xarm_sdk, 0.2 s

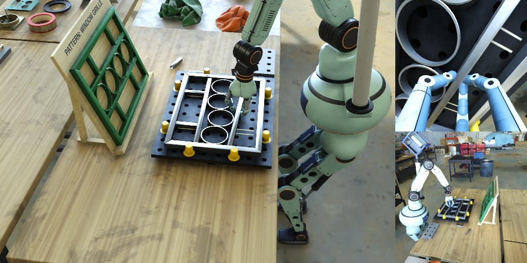R 304 197 55, 5 0 -100, -100 9 -5, 10, tips 0 -18 147, 6 9 143, -6 9 143. Base. Camera 270 1486 1098, 11 -74 -67, -99 -14 -1
arm.set_servo_cartesian([304.5, 196.9, 54.9, -177.2, 0.0, -94.9])
arm.set_gripper_position(61)
arm.move_thumb(0.0, -18.2, 147.0)
arm.move_index(6.1, 8.5, 143.3)
arm.move_middle(-6.2, 8.6, 143.0)
base.move(0.0, 0.0, 0.0)

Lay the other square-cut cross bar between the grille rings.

arm.set_servo_cartesian([309.8, 196.6, 54.8, -177.2, 0.0, -93.5])
arm.set_gripper_position(0)
arm.move_thumb(0.0, -4.2, 140.1)
arm.move_index(0.1, 0.5, 138.4)
arm.move_middle(-1.1, 0.5, 138.9)
base.move(0.0, 0.2, 0.0)
